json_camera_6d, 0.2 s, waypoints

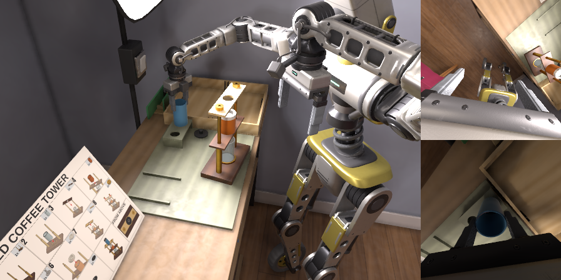R -125 -143 1392, 1 80 60, 68 -45 58, 57. L 194 -56 765, 1 80 60, -37 -56 74, 110. Base. Camera 1664, -1 -80 -60
{"right": {"position": [-0.125, -0.143, 1.392], "rotation": [-0.731, -0.404, 0.550, 0.682, -0.447, 0.578], "gripper": 0.057}, "left": {"position": [0.194, -0.056, 0.765], "rotation": [-0.929, 0.228, -0.291, -0.370, -0.556, 0.744], "gripper": 0.110}, "base": [0.000, 0.000, 0.000]}

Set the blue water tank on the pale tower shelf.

{"right": {"position": [-0.125, -0.153, 1.385], "rotation": [-0.731, -0.403, 0.551, 0.683, -0.448, 0.578], "gripper": 0.052}, "left": {"position": [0.194, -0.056, 0.765], "rotation": [-0.929, 0.228, -0.291, -0.370, -0.556, 0.744], "gripper": 0.110}, "base": [0.000, 0.000, 0.000]}
